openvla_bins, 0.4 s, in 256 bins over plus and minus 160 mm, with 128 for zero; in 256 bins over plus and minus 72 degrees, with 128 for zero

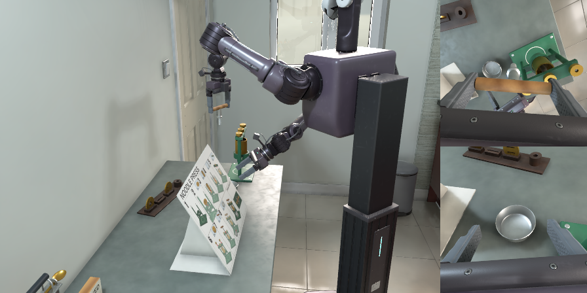R 87 108 1739, -80 59 14, -9 -35 93, 93. L -3 -169 1775, 3 93 35, 66 -28 70, 99. Base. Camera 809, -3 -93 -36

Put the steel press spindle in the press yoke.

128 128 128 128 128 128 215 191 115 152 127 87 112 207 128 128 128
